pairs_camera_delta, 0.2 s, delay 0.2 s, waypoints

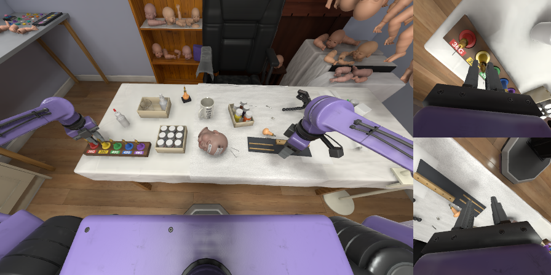R 303 49 523, 1 53 85, -70 61 -37, 40. L -518 11 657, 0 53 85, 76 -55 34, 20. Base. Head 0 58. Camera 651, 0 -53 -85

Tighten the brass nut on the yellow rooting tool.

R: position x=+0 y=+0 z=+0 | L: position x=-1 y=-14 z=-22 rotation rx=-0.2 ry=-0.2 rz=-0.1 grip=+20 | base forward=+0 left=+0 turn_left=+0.0 | head pan=-0.1 tilt=-0.1
